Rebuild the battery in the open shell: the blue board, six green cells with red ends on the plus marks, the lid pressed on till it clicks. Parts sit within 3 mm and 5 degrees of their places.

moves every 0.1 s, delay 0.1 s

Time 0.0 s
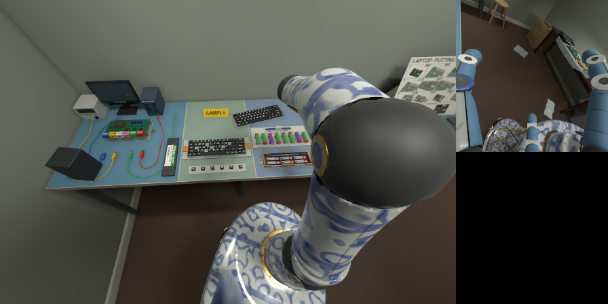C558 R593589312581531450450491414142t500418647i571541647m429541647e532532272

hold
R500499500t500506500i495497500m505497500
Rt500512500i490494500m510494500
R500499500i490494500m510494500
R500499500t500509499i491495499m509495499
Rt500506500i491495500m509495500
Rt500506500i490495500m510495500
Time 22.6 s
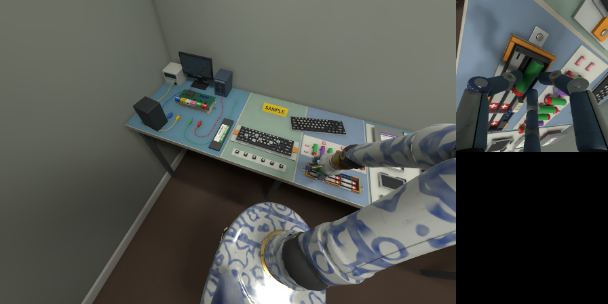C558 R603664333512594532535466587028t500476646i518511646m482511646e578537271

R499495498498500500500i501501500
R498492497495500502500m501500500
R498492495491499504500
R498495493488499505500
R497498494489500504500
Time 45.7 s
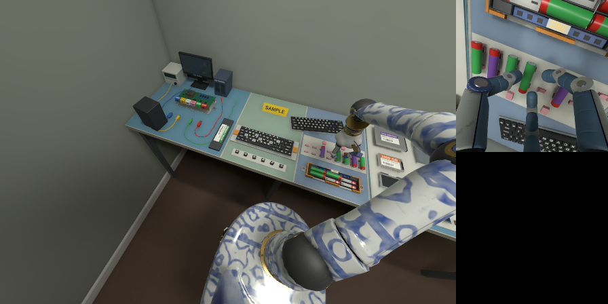C558 R629659349523597490417525550033t500476647i521512647m479512647e603560283

R504505508497488498500
R502504504499494499500
R500503501
hold
R500501500
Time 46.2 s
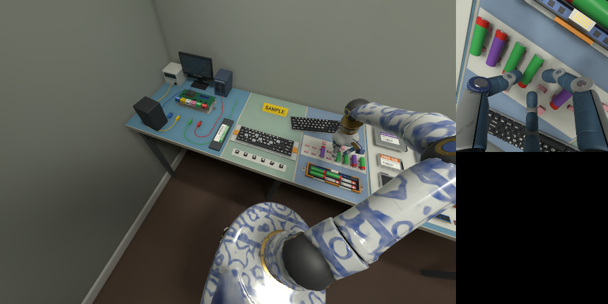C558 R630661352527596490411529535033t500476647i521512647m479512647e604564287

hold
hold
R500503499499500500500
R500507499
R501510499
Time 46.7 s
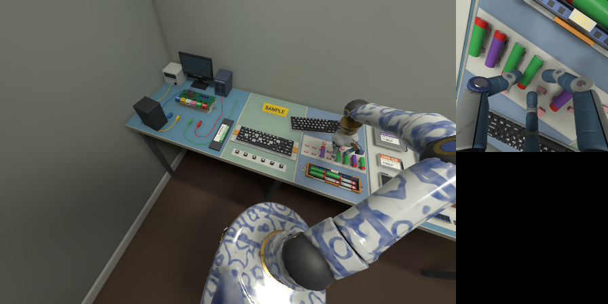C558 R630662352527596490411529535033t500476647i521512647m479512647e604564287

R502512499
R502511499
R502508500
R501504499
hold
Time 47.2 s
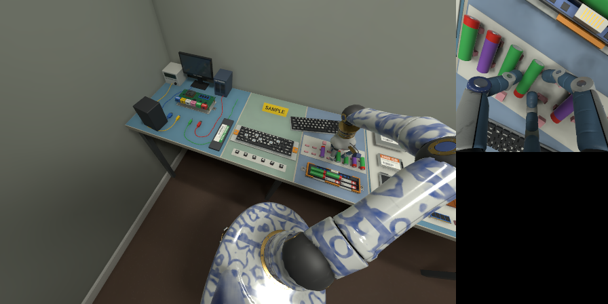C558 R631667352527596490411529535033t500476647i521512647m479512647e605567288

R500500500
hold
Rt500503500i497499500m503499500
Rt500506500i495498500m505497500
hold
Rt500501500i495497500m505497500
Rt500499499i495497499m506497499
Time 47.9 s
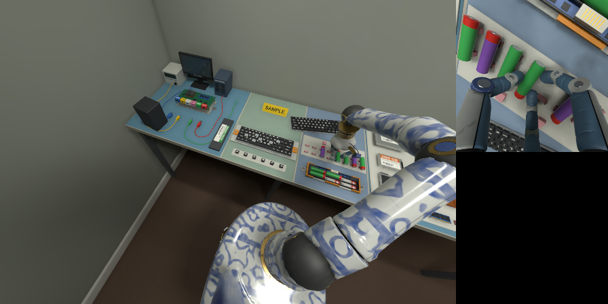C558 R631668352527596490411529535026t500479647i518511647m482511647e605567288

Rm506496499
Ri495496499m506496499
hold
Ri496496500m500499500
Ri496496500
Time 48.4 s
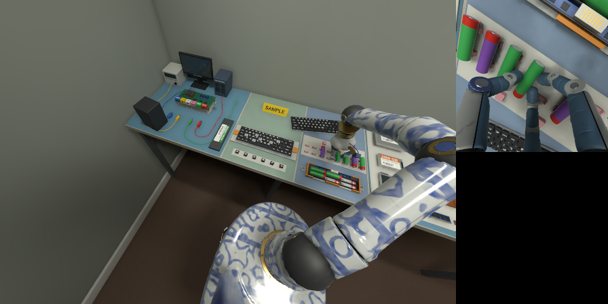C558 R631668352527596490411529535020t500477647i513509647m488508647e605567288

Rt500501500i496496500
Ri495496500
Ri495495499
Ri494495499
Rt500503499i496496497m503497498
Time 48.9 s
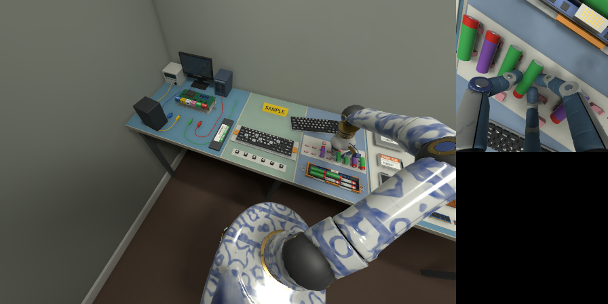C558 R631667352527596490411529535018t500476647i509507648m487508647e605567288

Rt500507497i492493494m508495496
Rt500510496i489491492m511493494
Rt500511496i489491492m510494494
Rt500510496
Ri491492494
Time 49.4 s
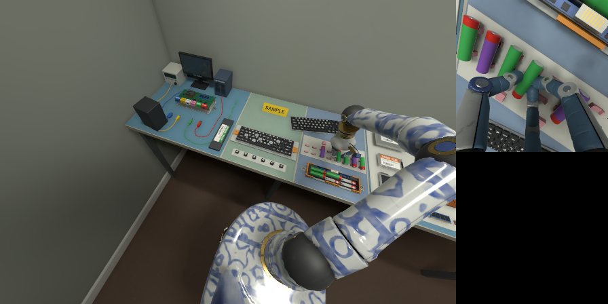C558 R631667352527596490411529535011t500477647i505506646m492506645e605567288

hold
hold
R500494500
R500487499500501500500
R498483496502506501500
R497481493505511502500
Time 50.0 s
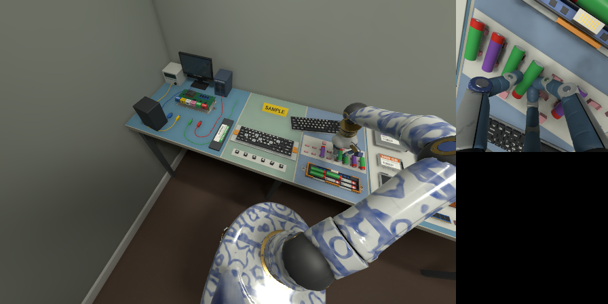C558 R631664351527596489412529536011t500477647i505506646m492506644e605566288

R495485488508517504500
R492492483510524505500
R490496477513532506500e498482470
R488498472516539508500
R487499468519543509500
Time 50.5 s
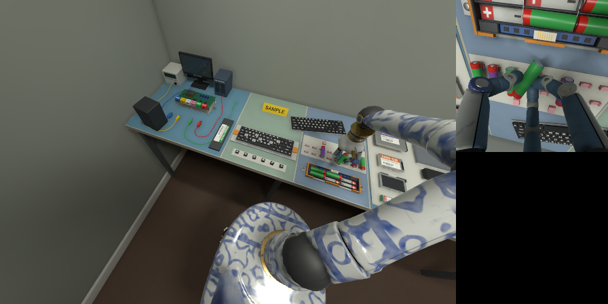C558 R626659342516599499436511576011t500477647i505506646m492506644e603556276

R486500467520545509500
R486500468519544509500
R487500472517539509500
R489501477514533507500
R492502482510525505500
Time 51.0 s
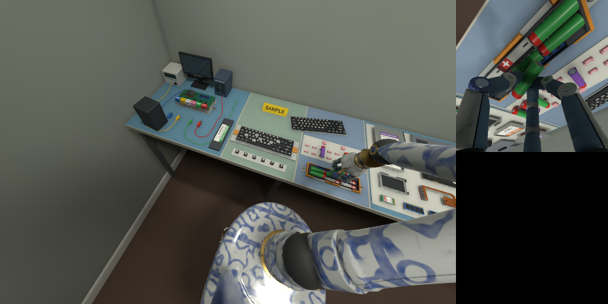C558 R619659326511596525512474596011t500477647i505506646m492506644e591542258

R494504488507516504500
R497507492505510503500
R498507496
R499505499500501501500
hold
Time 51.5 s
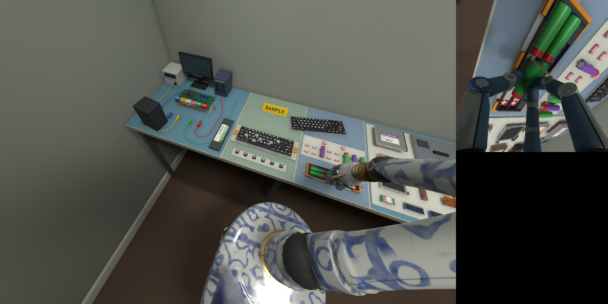C558 R616662322512594532534466587011t500477647i505506646m492506644e586539256

R500501500
R500500500
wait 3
R500500500500499499500
R499500500500497499500
R499501500500497499500
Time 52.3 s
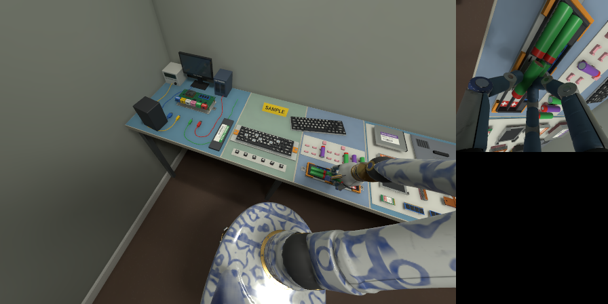C558 R616662322512594532534466588011t500477647i505506646m492506644e587539257

R500503500500498499500
hold
R500502500t500507497i494493495m505496497
R500502500t500503499i498498499m502499499
R499502500t500499500i501500500m499500500
